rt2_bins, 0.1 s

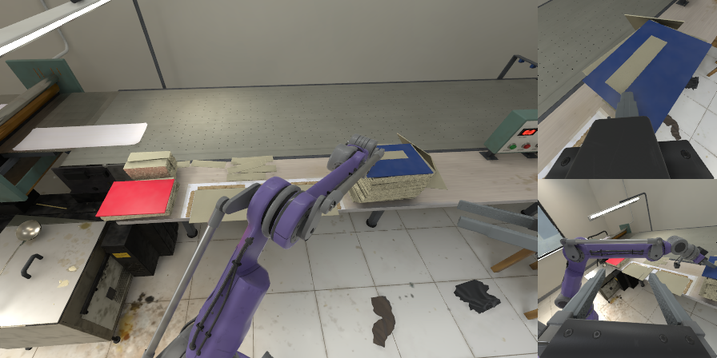R 420 -55 465, -9 97 -23, 91 -1 -41, 80. L 771 199 195, 71 -1 -71, -1 -100 0, 0. Camera 18 53 803, 51 45 -73, 66 -75 0

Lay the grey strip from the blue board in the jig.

0 128 128 128 128 128 128 0 129 129 131 128 128 126 128
